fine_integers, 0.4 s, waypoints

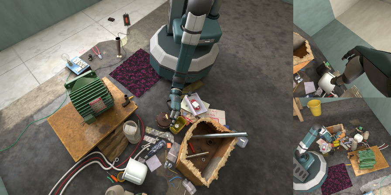R 678 -164 280, 64 -26 -72, 72 -10 68, 48, tips 15 3 124, 16 90 125, 7 43 74. Camera 931 -280 1015, -47 -2 -88, 0 100 -3
67762,-16407,27986,18856,15285,4768,4821,1526,331,12442,1556,8975,12539,653,4329,7429

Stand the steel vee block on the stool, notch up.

57691,-27985,26090,20624,12596,4139,4807,1523,344,12444,1560,8994,12539,652,4330,7441
